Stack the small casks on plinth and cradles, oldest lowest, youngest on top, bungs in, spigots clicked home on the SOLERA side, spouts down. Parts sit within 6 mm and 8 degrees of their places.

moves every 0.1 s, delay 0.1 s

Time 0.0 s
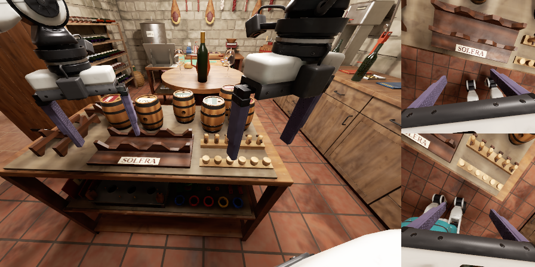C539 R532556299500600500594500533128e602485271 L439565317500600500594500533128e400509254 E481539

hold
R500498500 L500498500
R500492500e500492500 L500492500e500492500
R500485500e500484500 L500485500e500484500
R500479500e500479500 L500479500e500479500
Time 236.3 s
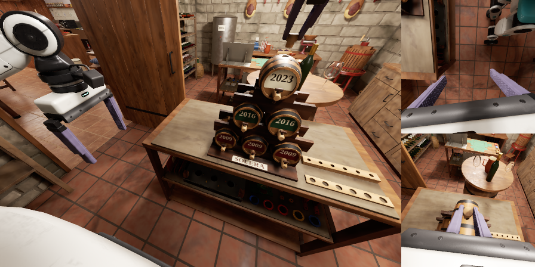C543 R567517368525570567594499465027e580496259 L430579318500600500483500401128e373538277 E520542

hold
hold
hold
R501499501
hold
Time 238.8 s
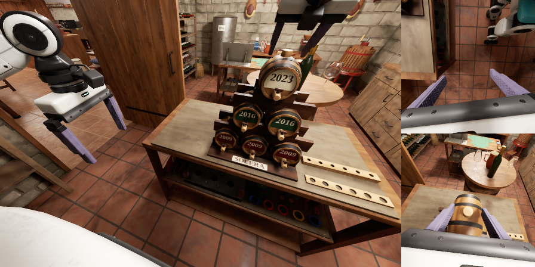C543 R568527368525571565594500465080e584500260 L430579318500600500483500401128e373538277 E520542

hold
R500496500
R500489500
R501480498
R506472495e492489495
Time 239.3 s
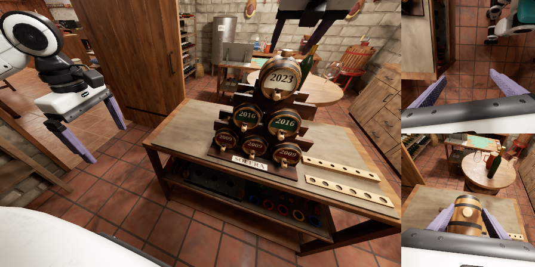C543 R568526368525571566594500465080e583499260 L430579318500600500483500401128e373538277 E520542

R517478485e509488486
R531495472
R543509464
R546514461
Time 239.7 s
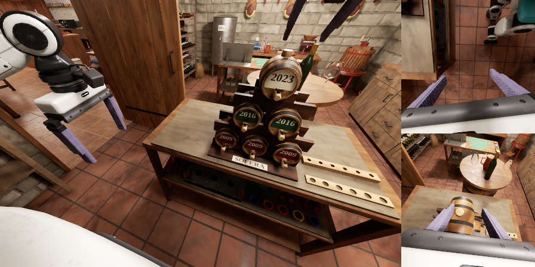C543 R573517364525571566594499465080e589495254 L430579318500600500483500401128e374538277 E520542

R544514461e546508461
R543514461e540509460
R544514461e536514460
R545514461e532518461
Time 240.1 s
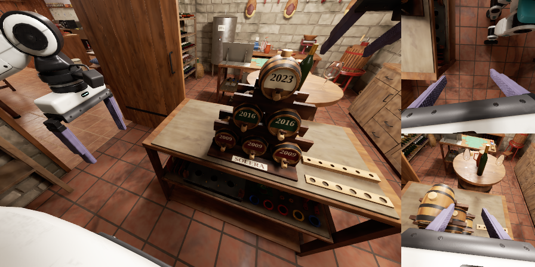C543 R592522347525571566594500465080e610499236 L430579318500600500483500401128e373538277 E520542

R540512465e526517464
R532510472
R521507481
R509504492
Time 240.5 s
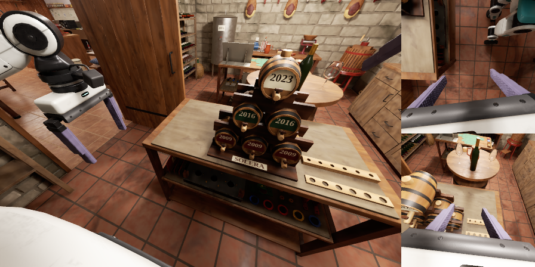C543 R610528331524571566594500465080e622507220 L430579318500600500483500401128e373538277 E520542

hold
hold
hold
hold
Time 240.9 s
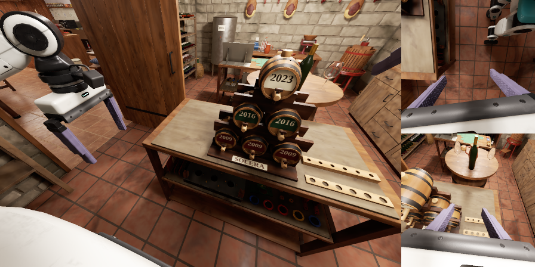C543 R614529328525571566594500465080e624508218 L430579318500600500483500401128e373539277 E520542

hold
hold
hold
hold
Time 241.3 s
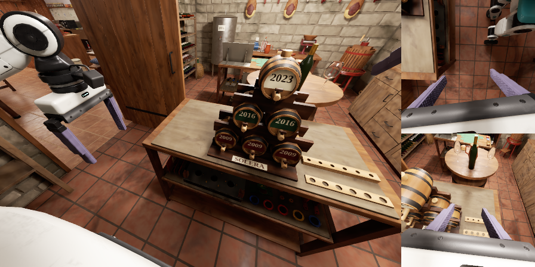C543 R614529328525571566594500465080e624508218 L430579318500600500483500401128e373539277 E520542

hold
hold
hold
hold
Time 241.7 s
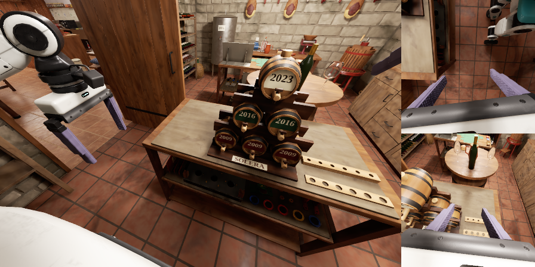C543 R614529328525571566594500465080e624508219 L430579318500600500483500401128e373539277 E520542

done
